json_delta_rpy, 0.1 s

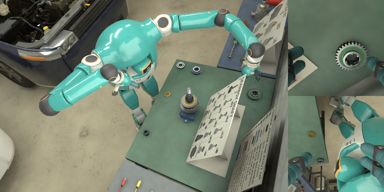R 277 -131 1072, -29 34 -90, -86 -51 8, 72, tips 0 -45 146, 12 44 147, -12 45 146. L 570 412 887, 5 -4 -100, 24 97 -3, 94, tips 0 56 145, 12 -55 147, -12 -55 147. Base. Camera 983 -316 1907, -57 19 -80, 54 82 -19

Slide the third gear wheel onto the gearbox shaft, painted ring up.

{"right": {"grip": 0.58}, "left": {"position": {"x": 10.0, "y": 5.6, "z": -4.3}, "rotation": {"roll": 0.5, "pitch": 0.9, "yaw": 1.3}}}
